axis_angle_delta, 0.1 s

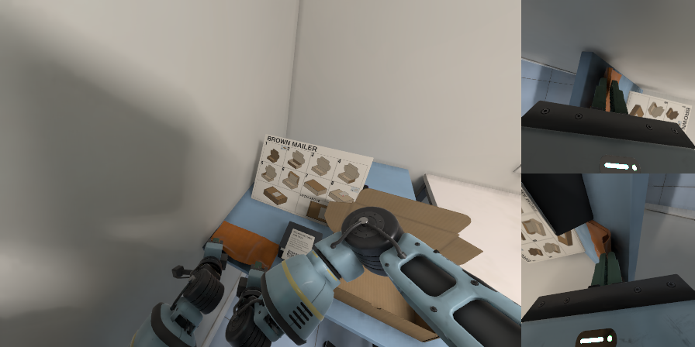R 428 9 781, 84 -7 -55, -52 19 -83, 2. L 509 160 779, 85 13 -50, 52 -21 83, 8. Base. Camera 183 0 1360, 78 0 -63, 0 -100 0

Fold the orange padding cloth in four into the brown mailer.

right position: -0.5 0.2 -0.5; rotation: -0.39 -0.92 -0.02 1.7; gripper: 0.5
left position: -0.5 0.2 -0.5; rotation: -0.38 -0.92 0.05 1.7; gripper: 0.5
base: 0.0 0.0 0.0
